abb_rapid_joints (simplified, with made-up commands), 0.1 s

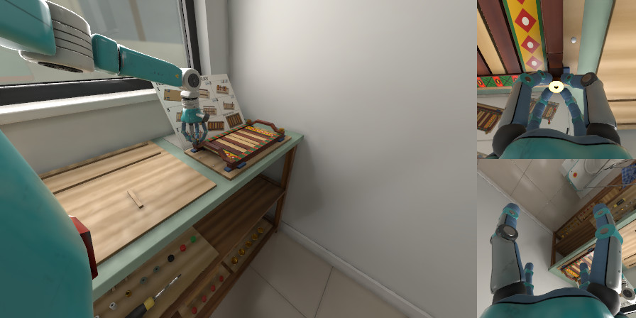R joints 93 30 -51 85 94 -113 -14, 444 -61 394, 0 0 -100, 0 100 0, 126, tips 0 -73 123, 72 0 123, 0 72 123, -72 0 123. L joints 42 68 -53 62 -96 74 -138, 462 575 62, -1 0 -100, -74 -68 1, 23, tips 0 18 122, 18 0 123, 0 -18 123, -18 0 123. Torso joints 535. Base. Head 42 32. Camera 143 60 331, 63 57 -53, 67 -74 0
T_ROB_R: MoveAbsJ [92.5,29.7,-51.1,85.1,94.2,-112.8,-14.2], v10, fine, tool0;
T_ROB_R: g_MoveTo 126.1;
T_ROB_R: Set_thumb [0.0,-72.6,123.2];
T_ROB_R: Set_index [72.4,0.0,123.3];
T_ROB_R: Set_middle [0.0,72.4,123.3];
T_ROB_R: Set_ring [-72.4,0.0,123.3];
T_ROB_L: MoveAbsJ [41.6,68.1,-52.6,61.6,-95.7,73.9,-138.4], v10, fine, tool0;
T_ROB_L: g_MoveTo 22.9;
T_ROB_L: Set_thumb [0.0,18.3,122.4];
T_ROB_L: Set_index [17.9,0.0,122.6];
T_ROB_L: Set_middle [0.0,-18.0,123.1];
T_ROB_L: Set_ring [-18.2,0.0,122.7];
Set_torso [535.1];
Set_base [0.0,0.0,0.0];
Set_head [41.9,31.9];

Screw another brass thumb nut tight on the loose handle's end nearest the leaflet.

T_ROB_R: MoveAbsJ [92.5,29.7,-51.1,85.2,94.2,-112.8,-14.1], v10, fine, tool0;
T_ROB_L: MoveAbsJ [41.4,68.1,-52.1,61.9,-96.2,74.1,-109.3], v20, fine, tool0;
T_ROB_L: g_MoveTo 26.1;
T_ROB_L: Set_thumb [0.0,19.6,122.5];
T_ROB_L: Set_index [18.7,0.0,122.5];
T_ROB_L: Set_middle [0.0,-18.7,123.0];
T_ROB_L: Set_ring [-19.3,0.0,122.7];
Set_base [0.2,0.0,0.0];
